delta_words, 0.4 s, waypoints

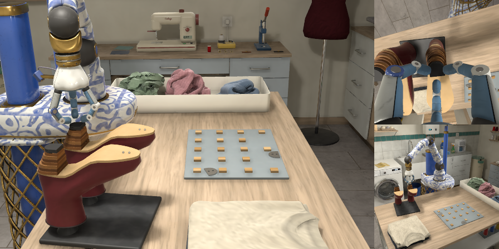R -295 388 1056, 0 100 1, 71 -1 71, 28, tips 0 -21 132, 20 11 133, -20 11 132. Base. Camera 637, -1 36 93, 100 2 0

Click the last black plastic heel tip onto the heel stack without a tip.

R right 1 down 3 tipaway 0 close 11t500503500i493497500m507496500 B500500500
